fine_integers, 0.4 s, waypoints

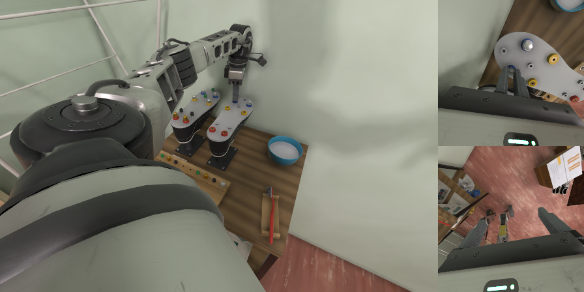R 379 -270 263, 0 0 -100, 0 -100 0, 110. L 483 581 178, 0 0 -100, -69 -73 0, 12. Base. Head 58 44. Camera 84 69 530, 38 61 -70, 85 -53 0
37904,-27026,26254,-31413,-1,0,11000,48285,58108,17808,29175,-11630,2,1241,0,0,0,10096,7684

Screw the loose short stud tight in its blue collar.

37973,-26941,26179,-31413,-1,-1,11000,48252,58144,17822,28102,-14016,5,36,-24,7,0,10210,7623
